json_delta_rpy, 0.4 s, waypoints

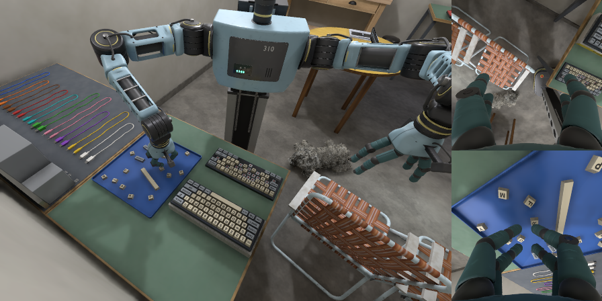R 397 -294 66, -19 -16 -97, 67 -75 -1, 14, tips 18 -15 131, 19 15 131, -19 15 131, -19 -15 131. L 496 339 299, 0 0 -100, 0 -100 0, 112, tips 19 66 131, 19 -66 131, -19 -66 131, -19 66 131. Base. Camera 834 -35 688, -64 -4 -77, -13 99 6

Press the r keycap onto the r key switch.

{"right": {"position": {"x": -1.2, "y": -24.9, "z": -15.1}, "rotation": {"roll": -0.4, "pitch": 0.3, "yaw": 4.9}, "thumb": {"thumb_x": 0.0, "thumb_y": -0.1, "thumb_z": 0.0}, "index": {"index_x": 0.0, "index_y": 0.6, "index_z": -0.1}, "middle": {"middle_x": 0.0, "middle_y": -0.2, "middle_z": -0.1}, "ring": {"ring_x": 0.0, "ring_y": -0.5, "ring_z": 0.1}}, "left": {"position": {"x": 0.2, "y": 0.3, "z": -0.2}}}
